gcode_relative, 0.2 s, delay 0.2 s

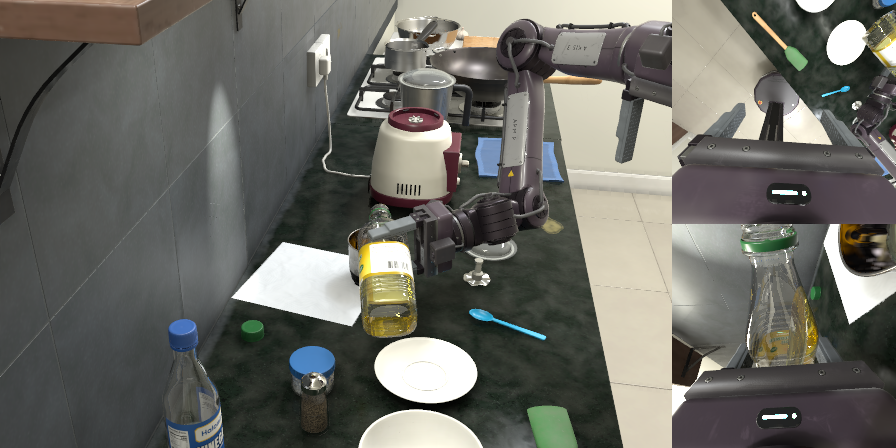R 471 -436 1035, 96 -23 -12, -14 -5 -99, 73. L 373 -50 1304, 0 0 -100, 0 -100 0, 110. Camera 1090 353 1635, -50 -73 -48, -83 56 0

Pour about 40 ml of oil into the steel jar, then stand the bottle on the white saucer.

T1 G91 G1 X0.0 Y0.0 Z0.0 A0.0 B0.0 C0.0 S67.8
